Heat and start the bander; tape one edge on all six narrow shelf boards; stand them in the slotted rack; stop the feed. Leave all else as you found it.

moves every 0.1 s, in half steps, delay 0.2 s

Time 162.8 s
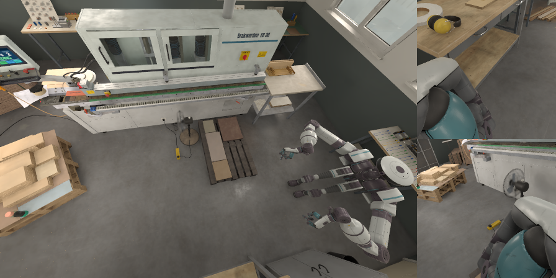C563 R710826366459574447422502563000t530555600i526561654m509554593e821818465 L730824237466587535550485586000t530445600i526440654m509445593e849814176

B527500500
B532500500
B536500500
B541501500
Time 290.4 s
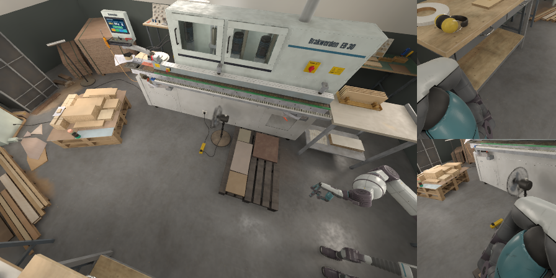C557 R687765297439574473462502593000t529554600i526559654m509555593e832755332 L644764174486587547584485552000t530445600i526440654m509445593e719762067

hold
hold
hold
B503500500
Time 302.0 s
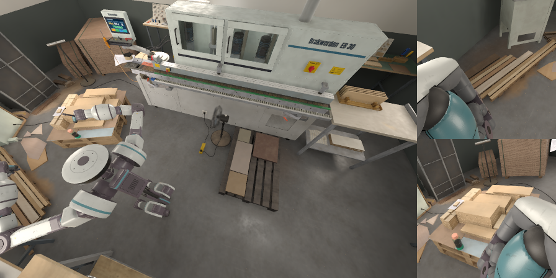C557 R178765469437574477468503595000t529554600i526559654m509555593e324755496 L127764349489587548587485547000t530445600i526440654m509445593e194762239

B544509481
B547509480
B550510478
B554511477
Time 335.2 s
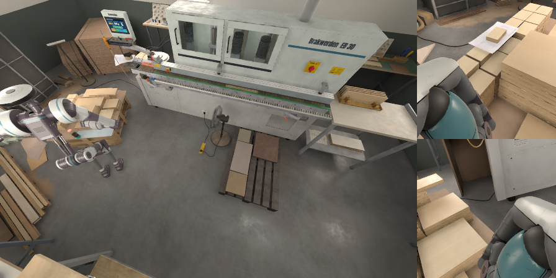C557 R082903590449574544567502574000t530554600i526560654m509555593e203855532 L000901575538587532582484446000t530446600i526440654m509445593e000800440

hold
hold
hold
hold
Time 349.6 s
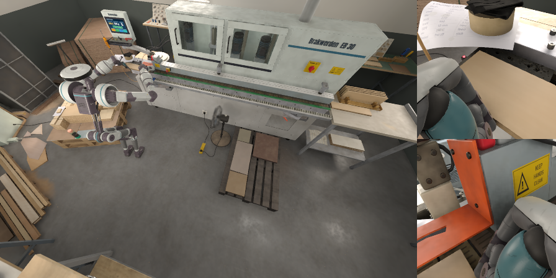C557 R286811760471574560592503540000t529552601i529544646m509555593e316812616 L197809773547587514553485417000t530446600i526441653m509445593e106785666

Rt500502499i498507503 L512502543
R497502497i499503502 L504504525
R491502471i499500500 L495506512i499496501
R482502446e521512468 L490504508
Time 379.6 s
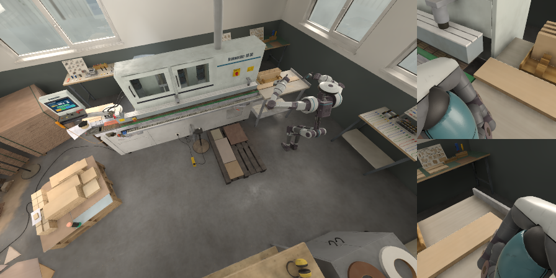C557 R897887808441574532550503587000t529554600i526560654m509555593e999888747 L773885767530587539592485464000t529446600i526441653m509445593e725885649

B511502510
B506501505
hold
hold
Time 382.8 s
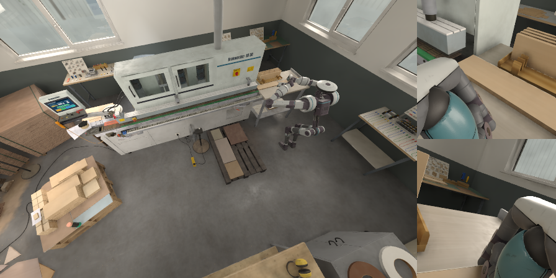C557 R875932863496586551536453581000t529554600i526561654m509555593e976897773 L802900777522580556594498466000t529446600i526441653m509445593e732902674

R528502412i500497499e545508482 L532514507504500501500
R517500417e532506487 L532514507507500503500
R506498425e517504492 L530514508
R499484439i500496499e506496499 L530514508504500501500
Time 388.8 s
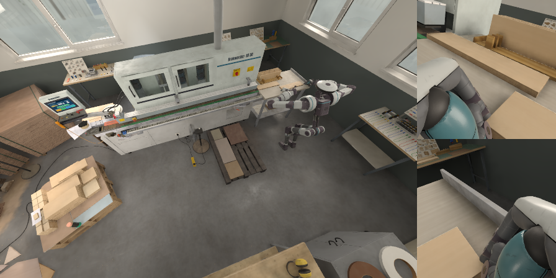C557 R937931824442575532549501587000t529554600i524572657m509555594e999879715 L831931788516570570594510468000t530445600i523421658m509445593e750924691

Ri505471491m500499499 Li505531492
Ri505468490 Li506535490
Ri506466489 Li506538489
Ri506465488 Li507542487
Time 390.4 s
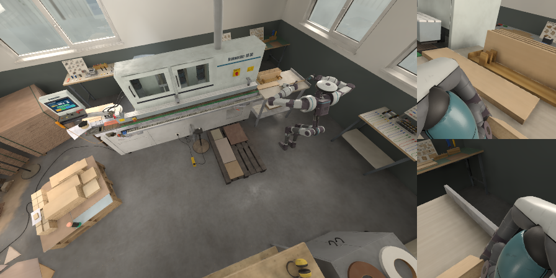C557 R934909835442575532551502586000t529554600i524571657m508555593e999877725 L827909799515571569595510469000t529445600i523426657m509445593e751910702

R354476524 L423476543i509544481e457480454
R344492516i507463483e408516602 L414492535e455486442
R341498512i507462482e400516597 L413496533i509545480e456488438
R344498509e395514592 L415496531e463488441
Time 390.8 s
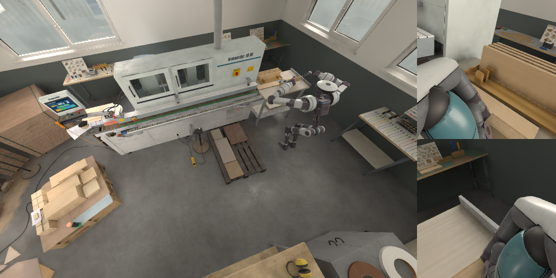C557 R917900844442575532551502586000t529554600i525567656m508555593e999879743 L810901808515571569595510470000t530445600i523426657m509445593e742905693

R344500509e390514587 L417496530504512499500i510545480e468488446
R344500509500494502500i507462481e385512582 L417498532i510545480e471490451
R342500510e382512577 L415498533e476488456
R342498508e380508569 L415496533i510546479e482488463
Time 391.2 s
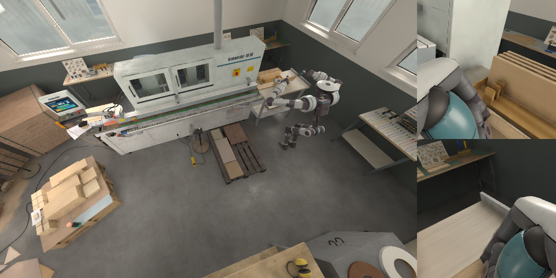C557 R893900849442575532551502586000t529554600i525567656m508555593e999881759 L786900813515571569594510469000t530445600i523426657m509445593e734901680

R344498507e379506563 L417496532e485488468
R346498509e377504555 L421496534e489490476
R360500516i507462481e385504545 L435498541e496494493
R378500524e395500537 L452498551
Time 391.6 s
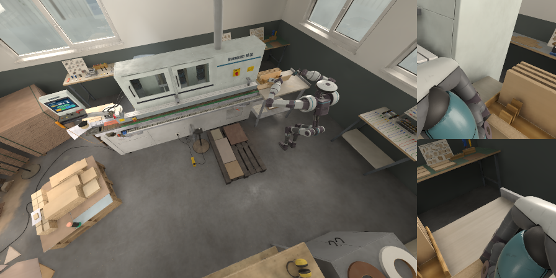C557 R869900854443575532551502586000t529554600i525566655m508555593e988882771 L762900818516571569594510468000t530445600i523426657m509445593e730898672

R405502533e414502527 L479502562
R423502539i508462480e429502520 L498500568
R437502540i508462480e440502515 L513500569
R444504535e446500514 L520502563
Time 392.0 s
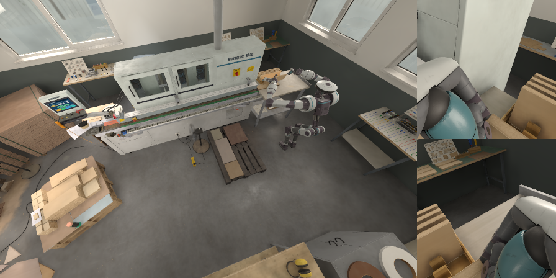C557 R853901863443576532551502586000t529554600i525565655m508555593e973882776 L745901827516571569594510468000t530445600i524428657m509445593e731897675

R450500515e461502509 L528500545
L537496527i509543479
hold
hold
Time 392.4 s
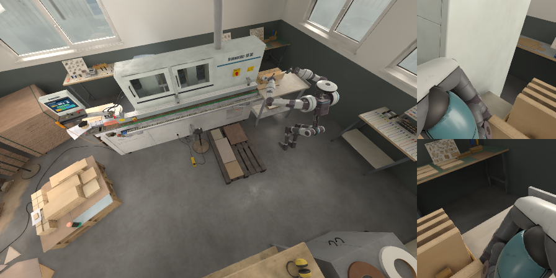C557 R850902871443576532551502586000t529554600i525564655m508555593e968881777 L742902835516571569594510468000t530445600i524430656m509445593e733898680

hold
R460500484 Li509543479
R462490484 L542488515
R461466482 L544464513
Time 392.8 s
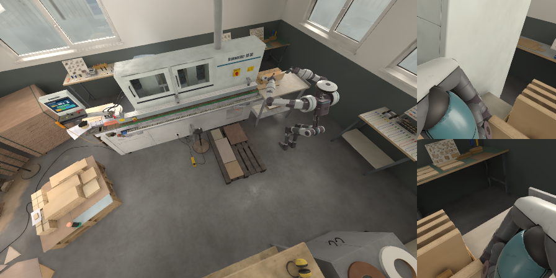C557 R850901871443575532551502586000t529554600i525564655m508555593e968881777 L742901835516571569594510468000t530445600i524430656m509445593e733898680

R462444486 L543442519i509543478
R458436495e467470509 L539434530
R450446517e455470510 L533446550
R442468545e437478512 L524470575
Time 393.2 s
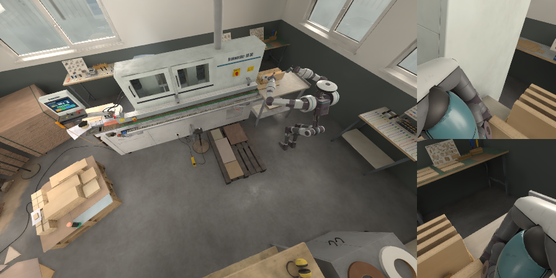C557 R850894872443575532551502586000t529554600i525564655m508555593e967878778 L742894835516571569594510468000t530445600i524432656m509445593e734895683

R439490556e429488511 L521490588
R441500548e431492511 L524500581
R446498526 L531494559
R455492500
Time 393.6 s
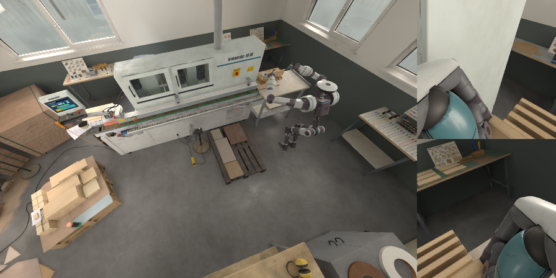C557 R847889884443576532551503586000t529554600i525565655m508555593e957874780 L739889847516571569594509468000t530445600i524432656m509445593e739892694

L542490515
hold
hold
hold
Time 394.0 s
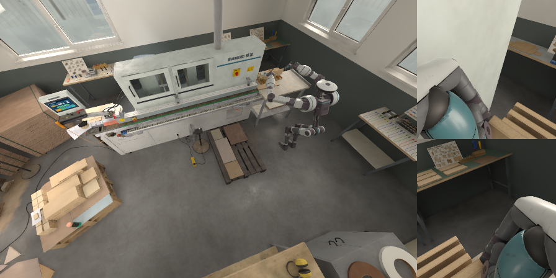C557 R846889887443575532551502586000t529554600i525564655m508555593e955874780 L738889851516571569594510468000t530445600i524432656m509445593e740892696

hold
R459496482
R459496480 L542494513
R458504478 L541502511
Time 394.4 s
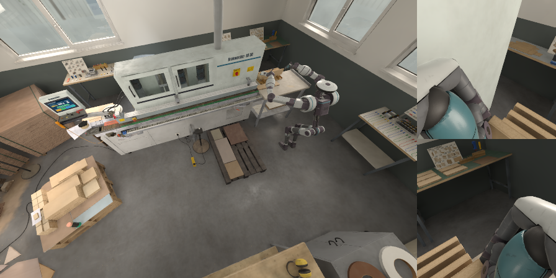C557 R846889888443575532551502586000t529554600i525564655m508555593e955874780 L737889851516571569594510468000t530445600i524432656m509445593e740892696

R458514478 L541510510
R459520480 L541516511
R459520480 L542518513
R459520482 L542520515e506506507
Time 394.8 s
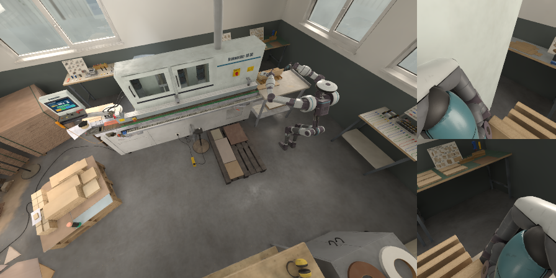C557 R846892887443575532551502586000t529554600i525564655m508555593e955875780 L737891850516570569594510468000t530445600i524432656m509445593e740893695

R459520482 L542518513
L542510513
R459502480i507462480
hold
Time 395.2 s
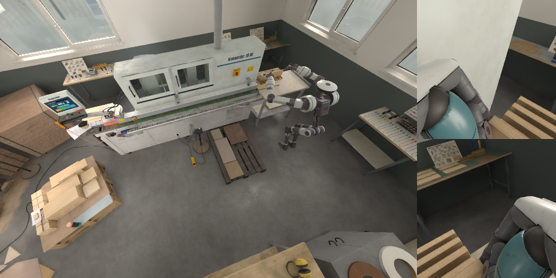C557 R846896887443575532551502586000t529554600i525564655m508555593e955878780 L737895850516570569594510468000t530445600i524432656m509445593e739894694

hold
R458502485i507462479 L545510517
R458508487 L543526519
R458514485 L543534519
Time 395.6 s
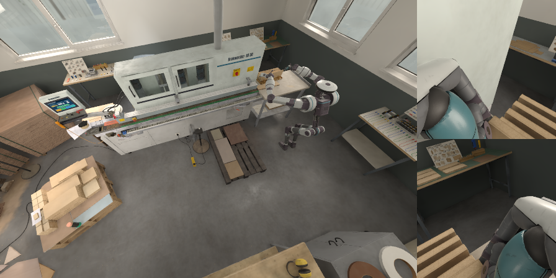C557 R846896887443575532551502586000t529554600i525563655m508555593e955878780 L737896850516570569594510468000t530445600i524432656m509445593e740895694

R455516483 L541528518
R451516480 L536518515
R446514479 L532510514
R448520479e480508500
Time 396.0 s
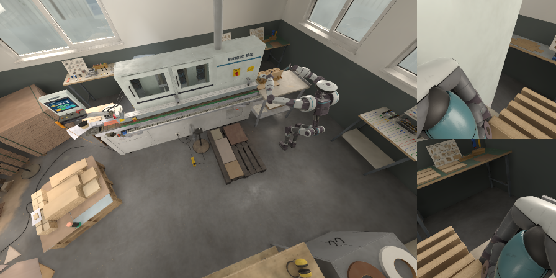C557 R846900888443575532551502586000t529554600i525563655m508555593e955880780 L737903851516571569594510468000t530445600i525433656m509445593e740898693

R455524481e482506502
R459518482 L545496517
R459508482
hold
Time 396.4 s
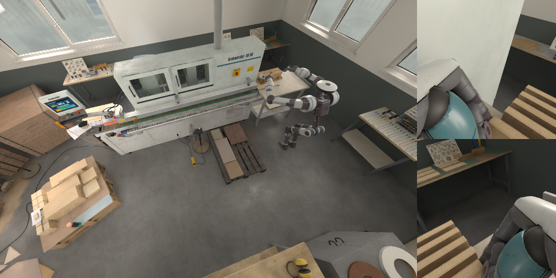C557 R844903887443575532551502586000t529554600i525563655m508555593e955881780 L736904850516570569594510468000t530445600i525433656m509445593e740898692

hold
R464504485 L538504516
R471510490 L534510517
R474514493 L532516517
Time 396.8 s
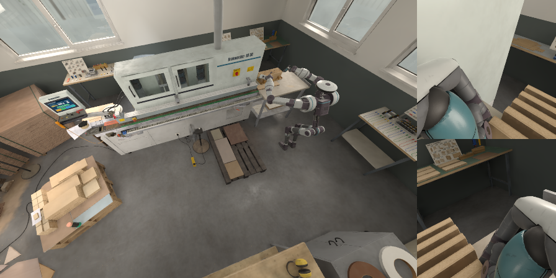C557 R845904887443575532551502586000t529554600i525563655m508555593e955881780 L736904850516570569594510468000t530445600i525433656m509445593e740899692

R477512497 L527518519
R482510502i507467481 L515518521e506498511
R490508510 L505516521
R499506515i506472484 L496510517
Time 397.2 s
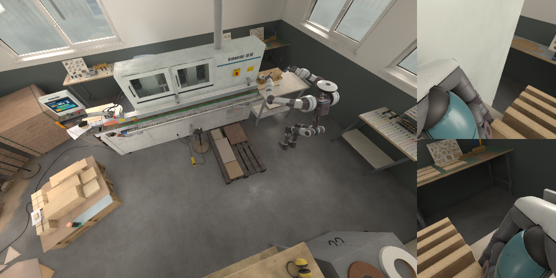C557 R846906889442575532550502586000t529554600i527556652m508555593e955883779 L734905851517570570594510467000t529445600i526442653m509445593e740899692

R507500515i505477486 L491506514i506524485
R513488514i504481488 L490494508i505521487
R514476509t500502499i503483490 L488476501
R512446497i501493497e509468502 L494444491t500498499i504516490
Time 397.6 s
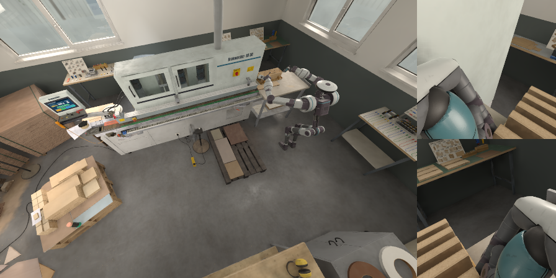C557 R848907892441575531548503587000t529551601i528546648m508555593e956883779 L731907854519570569593509465000t529448601i529456646m509445593e740898694

R510424481t500502500i499505502e516460501 L504422479t500498500i501503498
R516416451i499504501e540464495 L518416453i499493503
R521436426i499505501e554480492 L527434427i498490504
R510476422t501502499i499507502e549496491 L526472421498494500500i498488505
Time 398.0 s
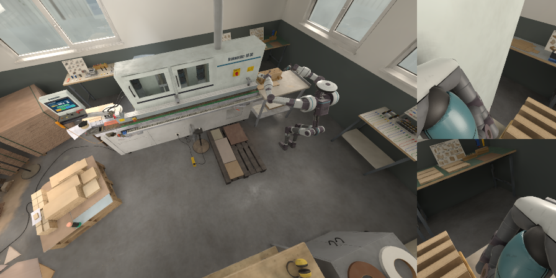C557 R850895891441574531548502588000t529552601i528550650m508555593e960876779 L731895851519569569593510465000t529448601i528455647m509445593e738893691

R489514429500500500500 L523506427498490500500t501499499i498491503
R474548426i500501501 L526534423498484498500t501498499i499495502e474512438
R465558415498502500500 L527544408500480498500e472512428
R465558403 L518544396500480500500
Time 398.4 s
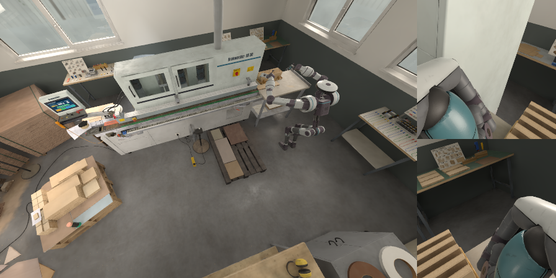C557 R850893873441574532549502587000t530554600i526558652m508555593e968878778 L737891833514570570595510471000t530446600i526440653m509445593e732894679

R465554397e503528497 L503544391498484500500
R468558399500502498500e501530496 L477546396498488498500
R466560401i500501501e493530497 L457550405
R465560403498502498500e487532499 L440550411498498498500
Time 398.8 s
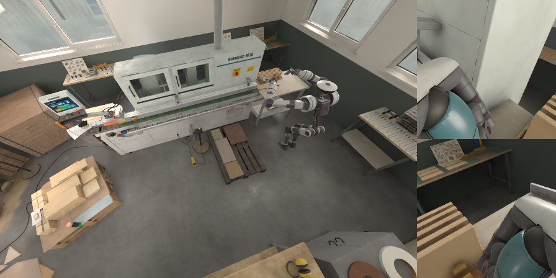C557 R844903855441574532550502587000t530554600i527557652m508555593e969885777 L738899814505569572598510483000t530445600i526440653m509445593e726896662

R465558407i499502501e485532499 L433550416
R473546424e484526499 L426546434
R480534445e485518499 L427548455
R490522472 L436546479
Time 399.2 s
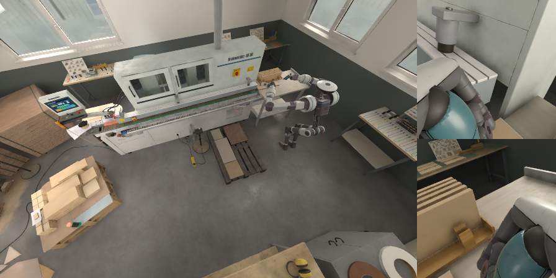C557 R837914836442574533551502586000t530554600i526560654m508555593e967891776 L725909796504570572598510485000t530445600i526440653m509445593e722891640

R496510491500500500500 L451536498
L474522504
R500500502
L500498500
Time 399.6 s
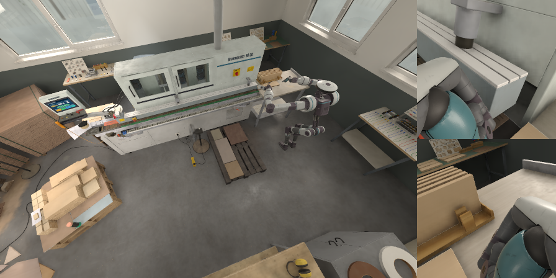C557 R835918830442574533551502586000t530554600i526560654m508555593e966892776 L713917793505570571598509484000t530445600i526440653m509445593e721890635

hold
hold
hold
hold
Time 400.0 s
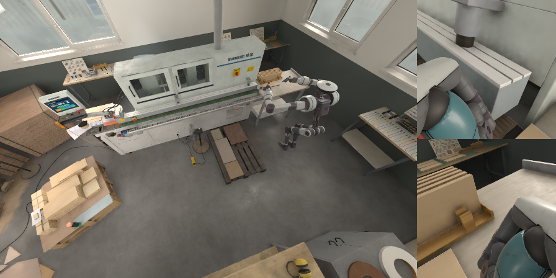C557 R835917830442574533551502586000t530554600i526560654m508555593e966892776 L713917793505570571598509484000t530445600i526440653m509445593e721891635

R500502500 L500502502
hold
hold
hold
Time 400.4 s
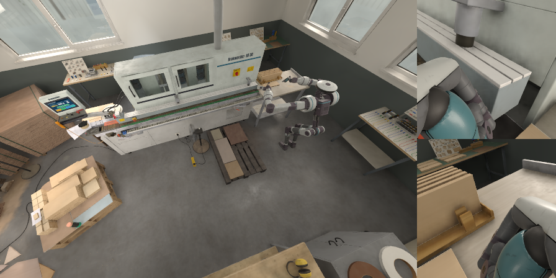C557 R835918831442574533551502586000t530554600i526560654m508555593e966892776 L713918793505570571598509484000t530445600i526440653m509445593e721891636

R486514509498502500500 L501512516
R475532518 L505528532
R473550516500502500500e474520502 L503548534498500500500
R484556512500502500500e487520499 L503556522
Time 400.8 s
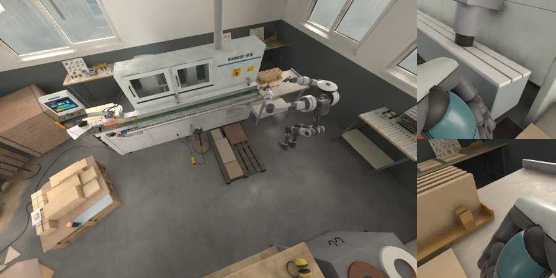C557 R834919831442574533552503585000t530554600i526560654m508555593e963894776 L713919795505570571598510484000t530445600i526440653m509445593e722893639

R495552503 L502552508i499496502
R498542500 L500544502i499496502
R493526497 L502528502i499497501
R487510497 L509512504i500502500
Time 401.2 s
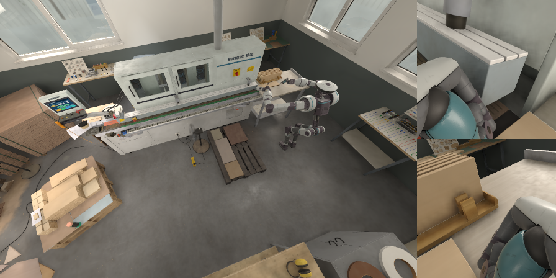C557 R831930833442575533553503585000t530554600i526560654m508555593e961899776 L714929799504570571598510484000t530445600i526440654m509445593e723898642

R482502494 L517508502i500499500
R477500491 L521508504e500498510
R475500489 L523506503i500499500e499496506
R472502486 L526508505i500499501e501504506
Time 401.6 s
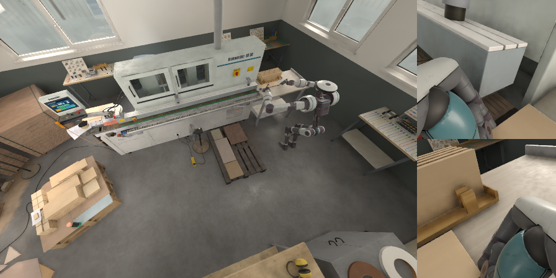C557 R829932833442574533553503585000t530554600i525562654m508555593e958900776 L716931799504570571598510484000t530445600i526442653m509445593e723898642

R472504486i501494498 L528510504i500504499
R470506486i502489497 L528510506i501508498
R468506486i502487496e478498503 L528512506i502511497
R468508484i503484496 L528512508i502516496
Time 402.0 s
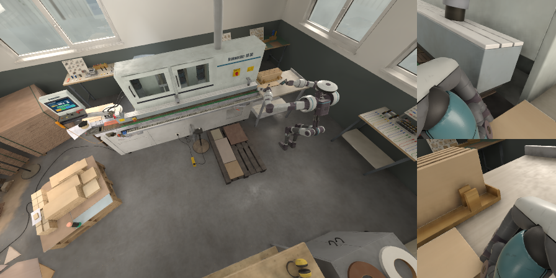C557 R827931831443574534554502584000t530554600i524571656m508555593e955900776 L720930799503570571598510485000t530445600i524427657m509445593e723898643

R470508486i504478494 Li503518495
Ri504473492 L523512509i503521495
Ri505470491 Li504526493
Ri505468490 Li505530492
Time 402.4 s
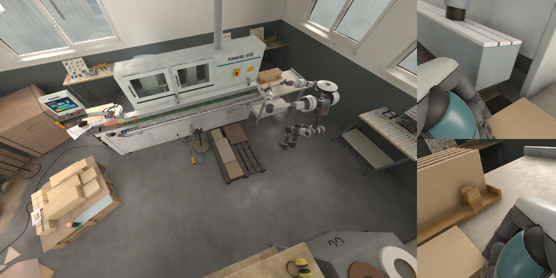C557 R825931830444575535555502584000t530554600i523579658m508555593e954899777 L721930799502570571598511486000t530445600i523421658m509445593e724899643

R476508491i506467489 L518510508i505532491
R477498491i506465488 L520500508i506534490
R483484489i507463487 L526486507i506534489
R494466491i507462486 L539466512i504535488
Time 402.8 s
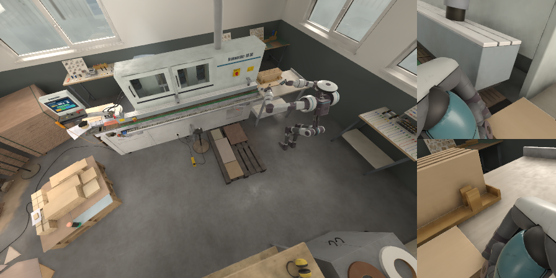C557 R825931830444575536555502583000t530554600i523577658m508555593e954899777 L721930798502570571598511487000t530445600i523423658m509445593e723899643

R505450493i507461485e517474504 L557448516i502535487
R518438498i507461485e529466504 L570438522i507536487
R528430504i507460484e537462502 L579430526i507538486
R534424513i507460483e541464499 L587424534
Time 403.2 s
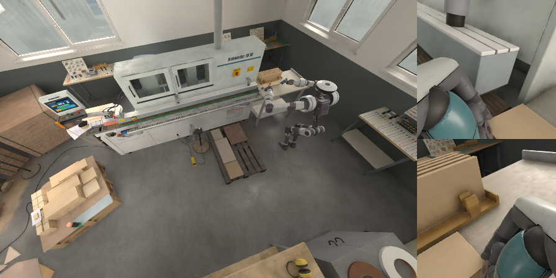C557 R829924831444575535555502583000t530554600i524573657m508555593e959895777 L724924799502571571599510487000t530445600i523425657m509445593e723898646

R536420517i506467485e545462498 L595422543i507538486
R538422524i506468485e542462497 L599422550i507539486e516500583
R536426535500490502500i506468485e540464495 L599428558502506500500i507540485e522500591
R525446560i506467484e526474496 L591446572502504500500e531506604
